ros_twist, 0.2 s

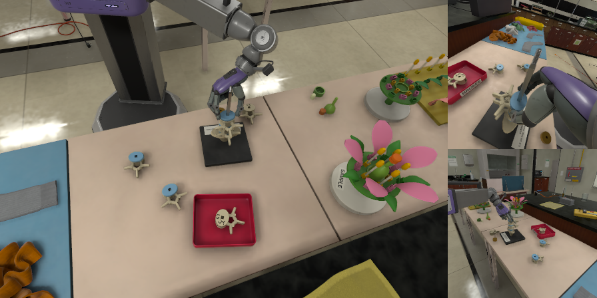R 533 518 945, 40 8 -91, 20 -98 0, 45, tips 15 14 122, 24 74 123, 6 74 123, -8 28 65, -17 31 56. Base. Camera 1023 482 1551, -51 4 -86, -1 100 6

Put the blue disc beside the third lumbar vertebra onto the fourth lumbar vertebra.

twist: {linear: {x: 0.000, y: 0.000, z: 0.000}, angular: {x: 0.00, y: 0.00, z: 0.00}}
gripper: {position: 0.047}
thumb: {thumb_x: 0.001, thumb_y: -0.012, thumb_z: 0.001}
index: {index_x: 0.001, index_y: 0.012, index_z: 0.001}
middle: {middle_x: 0.000, middle_y: 0.011, middle_z: 0.001}
ring: {ring_x: 0.006, ring_y: 0.000, ring_z: 0.003}
little: {little_x: -0.006, little_y: 0.000, little_z: 0.002}
cmd_vel: {linear: {x: 0.000, y: 0.000}, angular: {z: 0.00}}
